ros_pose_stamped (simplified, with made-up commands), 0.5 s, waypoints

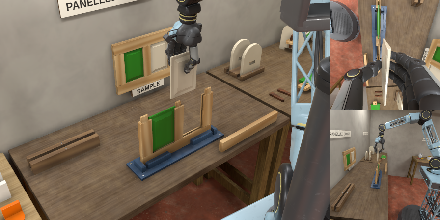R 739 -100 1224, 9 1 -100, 99 14 9, 10, tips 0 -19 176, 30 15 178, 0 15 178, -30 15 178. Base. Camera -252 526 1814, 73 -40 -56, -49 -87 -1
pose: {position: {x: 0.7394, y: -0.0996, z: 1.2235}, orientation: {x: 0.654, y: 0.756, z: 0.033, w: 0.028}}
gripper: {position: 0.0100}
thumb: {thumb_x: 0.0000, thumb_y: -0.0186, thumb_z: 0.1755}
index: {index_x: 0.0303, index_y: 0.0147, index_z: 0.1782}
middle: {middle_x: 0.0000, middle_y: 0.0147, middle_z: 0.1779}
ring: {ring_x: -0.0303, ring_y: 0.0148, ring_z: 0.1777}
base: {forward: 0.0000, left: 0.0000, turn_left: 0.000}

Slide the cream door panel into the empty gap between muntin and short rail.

pose: {position: {x: 0.7241, y: -0.1338, z: 1.2341}, orientation: {x: 0.654, y: 0.755, z: 0.030, w: 0.027}}
gripper: {position: 0.0000}
thumb: {thumb_x: 0.0000, thumb_y: 0.0038, thumb_z: 0.1650}
index: {index_x: 0.0303, index_y: 0.0021, index_z: 0.1735}
middle: {middle_x: 0.0000, middle_y: 0.0019, middle_z: 0.1729}
ring: {ring_x: -0.0303, ring_y: 0.0030, ring_z: 0.1729}
base: {forward: -0.0001, left: 0.0000, turn_left: 0.000}
